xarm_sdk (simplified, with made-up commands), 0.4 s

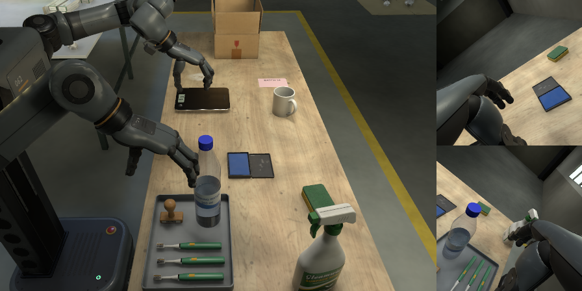R 535 -390 1130, -1 0 -100, 100 0 -1, 96, tips 17 -13 122, 29 106 123, 6 107 125, -18 107 121. L 576 35 1065, 6 -4 -100, -99 -11 -5, 62, tips 17 -6 124, 27 -84 125, 6 -85 125, -16 -85 121. Camera 637 -859 1581, 1 77 -64, 100 -2 0
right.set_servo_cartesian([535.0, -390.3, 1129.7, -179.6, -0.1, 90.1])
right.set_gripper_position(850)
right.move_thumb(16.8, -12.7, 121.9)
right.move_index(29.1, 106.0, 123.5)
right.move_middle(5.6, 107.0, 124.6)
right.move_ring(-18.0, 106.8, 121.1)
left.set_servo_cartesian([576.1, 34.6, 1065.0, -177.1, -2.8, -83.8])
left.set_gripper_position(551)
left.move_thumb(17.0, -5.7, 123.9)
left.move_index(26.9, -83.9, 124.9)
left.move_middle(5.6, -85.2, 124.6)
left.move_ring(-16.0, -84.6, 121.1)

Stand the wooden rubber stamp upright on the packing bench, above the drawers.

right.set_servo_cartesian([550.6, -403.1, 1143.7, -180.0, 0.0, 90.0])
left.set_servo_cartesian([554.4, -57.3, 1026.9, -174.5, -6.1, -77.4])
left.set_gripper_position(393)
left.move_thumb(17.0, -19.3, 122.9)
left.move_index(26.5, -73.0, 123.9)
left.move_middle(5.6, -75.4, 123.7)
left.move_ring(-15.7, -78.2, 121.1)
